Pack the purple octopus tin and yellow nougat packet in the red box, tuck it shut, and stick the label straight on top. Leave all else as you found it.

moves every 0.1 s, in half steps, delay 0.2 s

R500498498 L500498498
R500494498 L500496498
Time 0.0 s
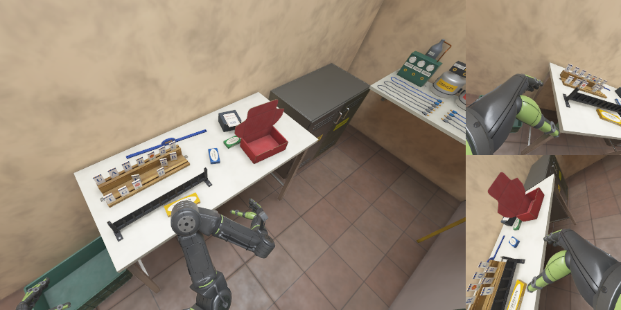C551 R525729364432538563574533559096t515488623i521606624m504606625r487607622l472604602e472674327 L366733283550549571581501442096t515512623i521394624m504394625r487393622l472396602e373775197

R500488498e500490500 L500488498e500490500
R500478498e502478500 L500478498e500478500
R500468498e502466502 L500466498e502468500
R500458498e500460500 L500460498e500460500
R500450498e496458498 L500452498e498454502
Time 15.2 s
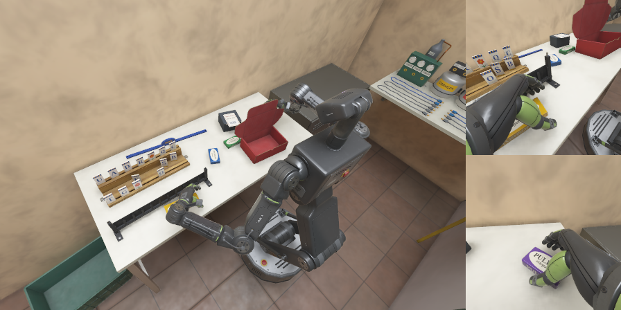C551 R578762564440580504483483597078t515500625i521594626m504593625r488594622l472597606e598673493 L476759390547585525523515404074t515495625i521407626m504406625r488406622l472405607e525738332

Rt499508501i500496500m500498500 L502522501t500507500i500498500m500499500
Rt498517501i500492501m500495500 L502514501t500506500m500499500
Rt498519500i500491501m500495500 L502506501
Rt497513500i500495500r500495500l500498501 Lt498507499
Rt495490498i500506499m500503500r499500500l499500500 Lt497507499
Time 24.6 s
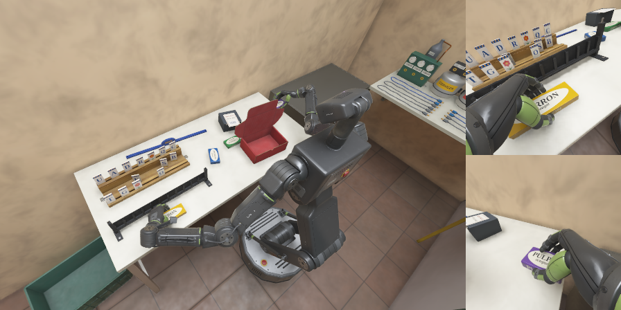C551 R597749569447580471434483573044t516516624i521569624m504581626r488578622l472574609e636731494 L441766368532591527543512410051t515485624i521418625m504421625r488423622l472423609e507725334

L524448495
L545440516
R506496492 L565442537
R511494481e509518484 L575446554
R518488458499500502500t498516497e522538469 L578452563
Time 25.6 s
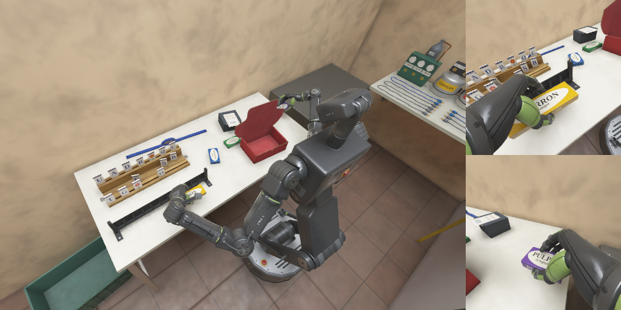C551 R602745554446579472435482574044t517516624i521569624m504581626r488577622l472574609e642742483 L466744386532591526543511410050t516484624i521418626m504421625r487424621l472423609e523733327

R538474407496500505500e572532438 L574466578496504499500
R539474405496502505500e577526437 L576470579496504499500
R539474405496500505500e573518437 L576474579496504499500
R539474405496500505500t497516497l501499500e577510435 L576478579496504499500
R534474411e560506437 L575482581496504499500
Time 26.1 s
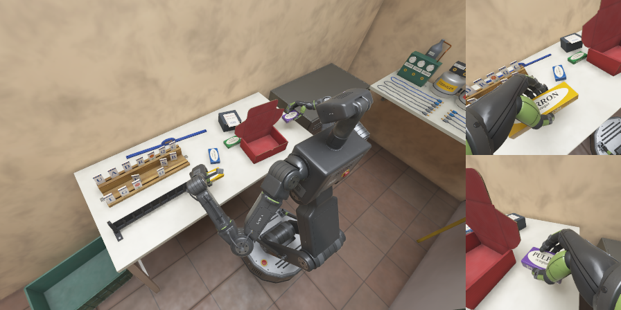C551 R611738527444577471436481575044t517516624i521569624m504581626r488577622l472574609e659753466 L487735407532592521540506408050t516484624i521418626m504421625r487424621l472423609e522734329

R528480427498500503500e532506449 L575488581496506499500t499484497i500509499m500506499r500501500
R520486452e513506465 L575492581496504499500
R510494480 L576496582497502498500e443486558
L577498581497502498500e451496575
R503498502 L577502581497502498500e460510592
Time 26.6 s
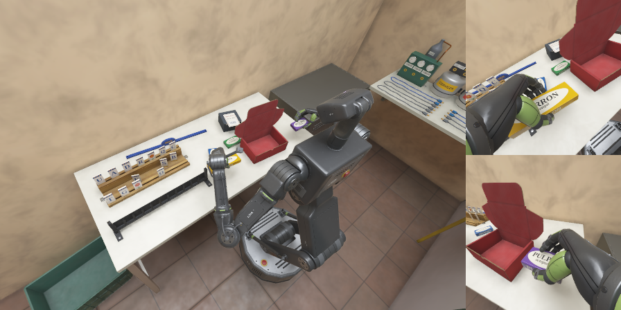C551 R619733505441576470437480575045t516515624i521569624m504581626r488577622l473574609e672755450 L510732431534593513536500407050t514484624i521418625m504421625r487423621l472423609e506728340

R503498502 L579504579t502484498e480526606
L581508576501500498500
L583510573
L586512569502498497500
Rl499499500 L585514567504498498500
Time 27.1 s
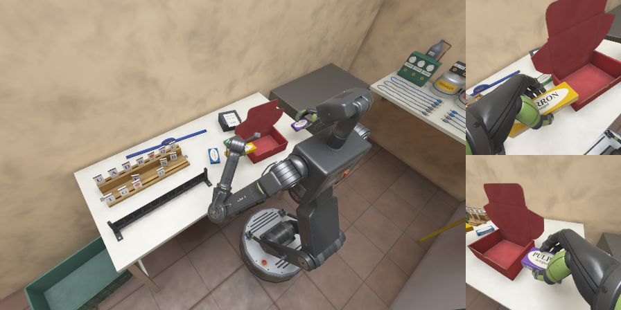C551 R619733506442575470437481575045t516515624i521569624m504581626r488577622l473574609e672755450 L532734452536593511534498406050t514484624i521418625m504421625r487423621l472423609e503735369

L584514565507498500500
L585514564510500500500
L586516562512500501500
L581520559513500502500
L569526552513500502500
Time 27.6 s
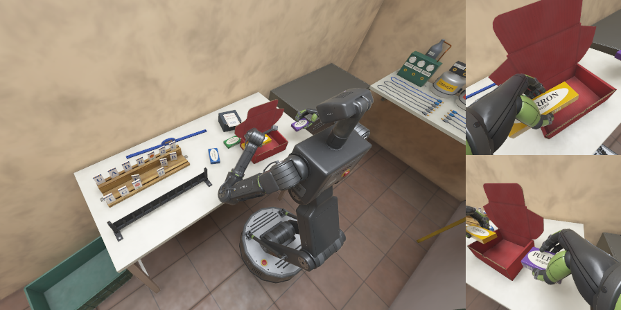C551 R619733506441575470437481575045t516515624i521569624m504581626r488577622l472574609e672755450 L556739471536592517535503406050t514484624i521418625m504421625r487423621l472423609e516744392

L548534540510502503500
L518538520
L498532506
hold
hold
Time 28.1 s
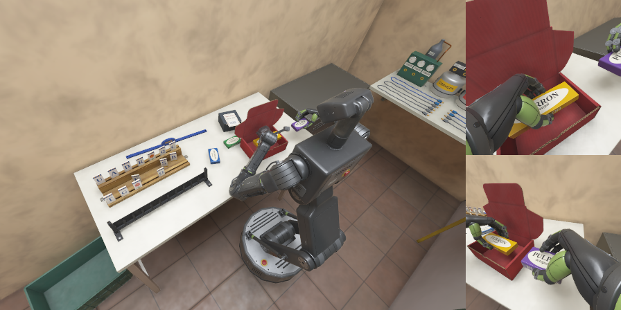C551 R619733506441575470437481575045t516515624i521569624m504581626r488577622l472574609e672755450 L569748483534591523534511407050t515484624i521418625m504421625r487423621l472423609e525748394

hold
hold
L500498497t502484497i500508499
hold
R496496495
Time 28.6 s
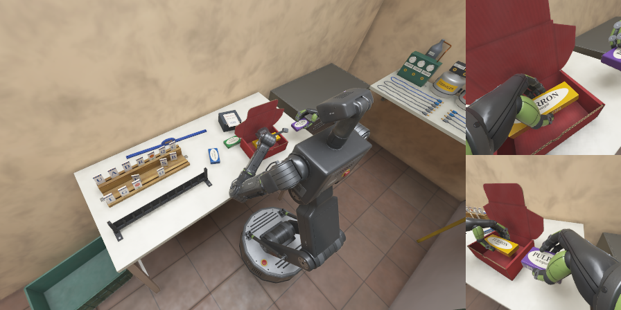C551 R619733506441575470437481575045t516515624i521569624m504581626r488577622l472574609e672755450 L569749483535591524534511407050t515484624i521418625m504421625r487423621l472423609e525749394

hold
hold
L500496497
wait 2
L497510498
L496530499
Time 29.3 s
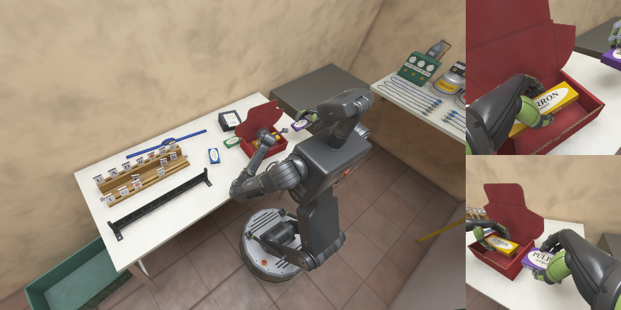C551 R619733506441575470437481575045t516515624i521569624m504581626r488577622l472574609e672755450 L569749483535591524534511407050t515484624i521418625m504421625r487424621l472423609e525749394

L493546500
L490552500502498501500
L491546499
L497536498
L498524499
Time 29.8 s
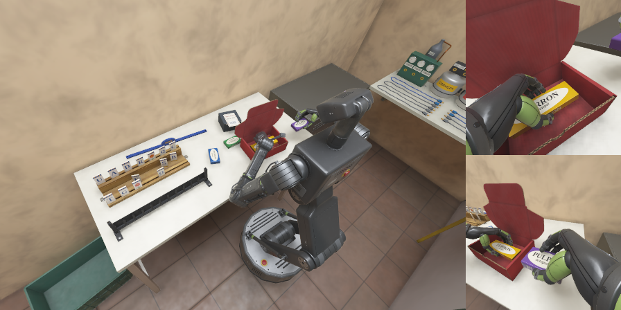C551 R619733506441575470437481575045t516515624i521569624m504581626r488577622l472574609e672755450 L567761484534591524535512407050t515484624i521418625m504421625r487424621l472423609e525751387

L500516497
L500508497
Rt497516498m501488497r500496499l501499500
hold
hold
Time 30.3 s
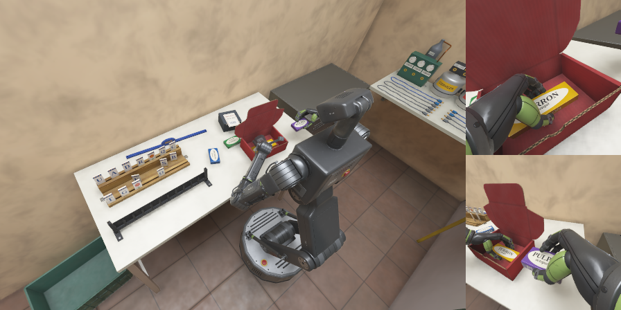C551 R619733506441575470437481575045t516515624i521569624m504581626r487577622l472574609e672755450 L567766484534591524535512407050t515484624i521418625m504421625r487424621l472423609e526751385

Lt501490499i500505500m500504499
Lt500498500i500501500m500501500r500501500
Lt500502500i500498500m500498500r500498500l500498500
Rt499518497 Lt500504500i500496500m500496500r500496500l500496500
Lt500509500i500492500m500492500r500489500l500490500
Lt500510500i500492500m500492500r500489500l501492500
Lt500506500i500497500m500495500r500492500
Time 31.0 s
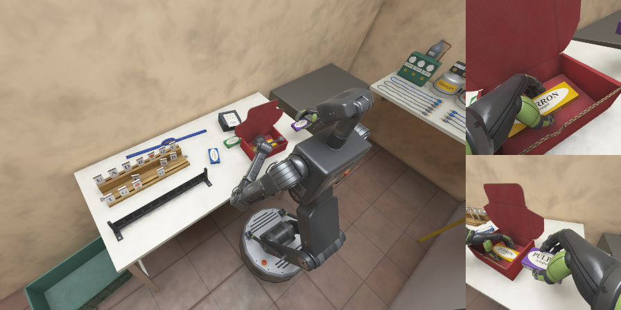C551 R619733506441575470437481575045t515515624i521569624m504580626r487577621l472574609e672755450 L567766484534591524535512407056t515487624i521415625m504418625r487421621l472420609e526751385

Li500502500
hold
hold
R490498493 L500494497
R470500483 L500482497
R448504473499500502500 L500464497
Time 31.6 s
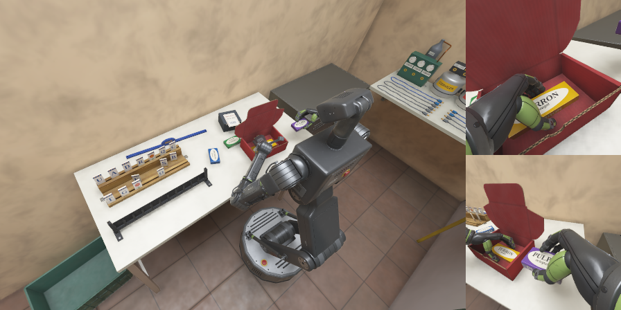C551 R619733506441575470437481575045t515515624i521569624m504580626r487577621l472574609e672755450 L567766484534591524535512407068t515495624i521412625m504412625r487411621l473413609e526751385

R425506463 L499438494e487490528
R413508457e486508475 L500416490503504500500e481484533
R407508455e510500483 L492404484510508500500e472480524
R410508454500498503500e510500490 L485400479516512502500e463476513
R410508454e496502495 L480400476517512500500
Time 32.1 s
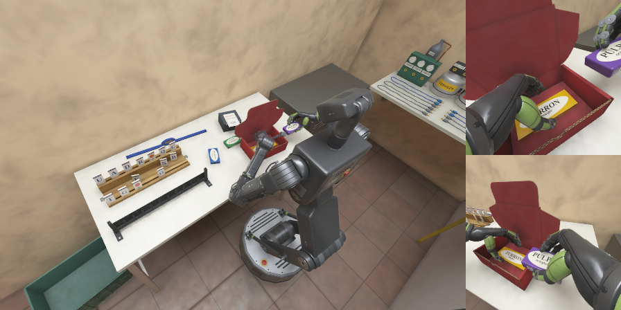C551 R603735498441575469437481575045t515515624i521569624m504580626r487577621l472574609e667757445 L567753483534591525534513407068t515495624i521412625m504412625r487411621l473413609e524749390

R408508453t500517497l499499500e481504499 L478398476518512498500
R407508455499500502500e475506504 L476400478517510497500
R413514460e481504509 L476400478516510495500
R429528468e489502502 L475400480516510495500
R450542481e507498500 L473400483515510496500
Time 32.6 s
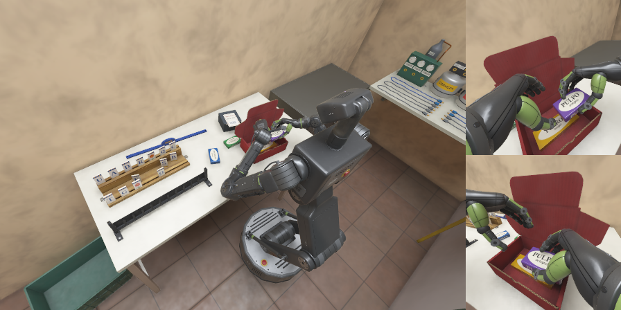C551 R577738486440574468436480574045t516515624i521569624m504580626r487577621l472573609e664758445 L562725478538586535525527407068t515495624i521412625m504412625r487411621l473413609e513742393

R474556496e527496497 L467402488515514496500
R493562507e528498488 L457414501515518496500
R500554507 L440436521516520495500
R500540503 L425464539513522492500
R500526500 L416498551506522485500e497500493
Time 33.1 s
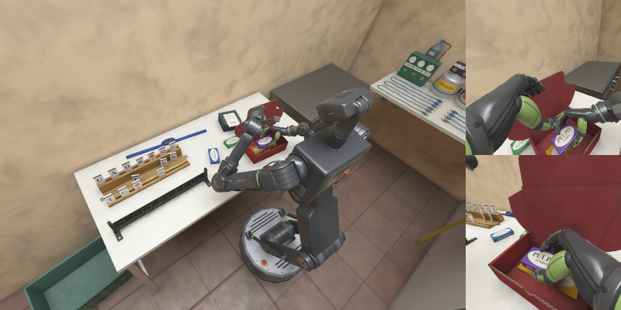C551 R565751482440573468436480574045t517515624i521569624m504581626r487577621l471573609e667757444 L552699475546578542515540410068t515495624i521412625m504412625r487411621l473413609e502731396

R501516498 L434526554500516483500
L480542545497510488500
Rt497517497r501497500l501501500 L517544532497504493500
L529536521
R503500500502500501500 L525522510
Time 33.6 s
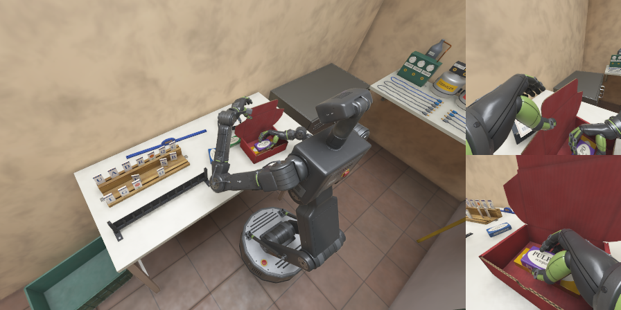C551 R565758483440573468436480574044t517515624i521569624m504581626r487577621l471573609e669757442 L537701489562570536504543410068t515495624i521412625m504412625r487411621l473413609e503732396

Rt496516497l501499500 L515510503
R501498498500500500500
hold
hold
hold
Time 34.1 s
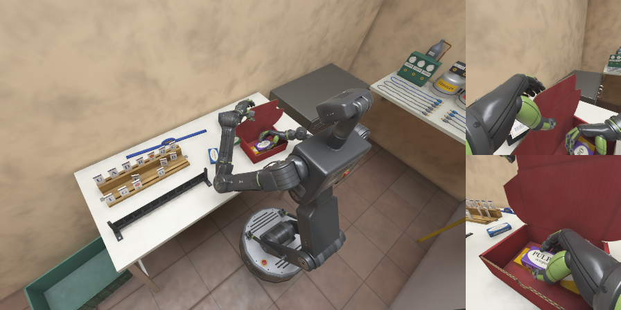C551 R565758483440573468436480574044t517515624i521569624m504581626r488577622l473573609e669757442 L541706491562569536505543410068t515495624i521412625m504412625r487411621l473413609e505734396

hold
L500498497
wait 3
R501500498t496519497i500498500m500487497r501496499 L502500501t500490500i500510500m500510500r500510500l500509500
R501502498t497526494i500495499m500485496r501495499 L502502501t500487500i500512500m500512500r500512500l500512500
Rt497527494i500494499 Lt500488500i500512500m500512500r500512500
R501504498t497529493i500494499m501483496l500499500 L500500500502502501500t499500500i500501500m500501500l500502500
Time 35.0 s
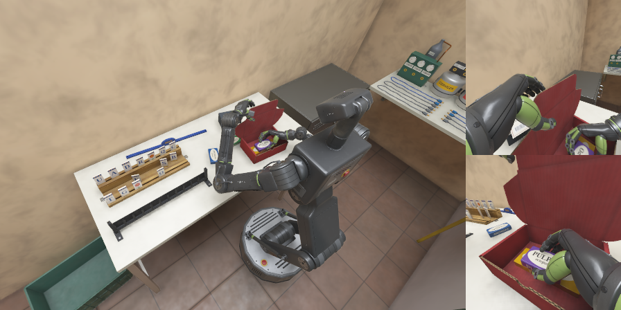C551 R565758483440573468436480574044t517516624i521569624m504581626r488577622l473573609e669757442 L540706491562569536505543410065t515493624i521414625m504413626r487413622l473415609e505734396

Rm501482496r500494499 L500498500510510507500t500493499i500504499m500502499r500505500l500501500
Ri500497500 L500496500517518510500t500498500i500504500m500504500
Rt496528493l501498500 L501496498521524512500t500496500
L503496500522526514500t500496500i500502500m500501500
Rt496527494i500499500 L502496501525526513500t501484497i500507499m500503499
